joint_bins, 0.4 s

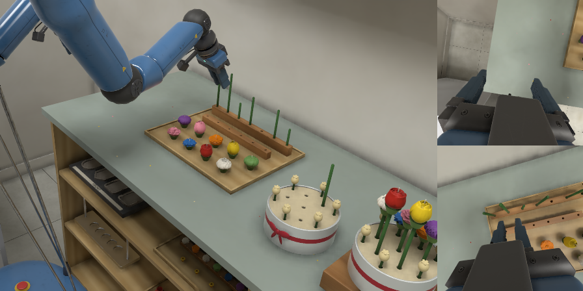R joints -15 27 82 -10 -81 20, 684 -94 159, 49 -5 -87, -10 -100 0, 22. L joints 4 -12 141 0 -105 -6, 400 238 193, 41 3 -91, -2 -100 -4, 94. Torso joints 705. Base. Camera -297 -1005 739, 63 58 -52, 71 -70 8

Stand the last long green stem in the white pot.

125 131 123 127 130 131 59 129 128 128 128 128 128 255 128 128 128 128
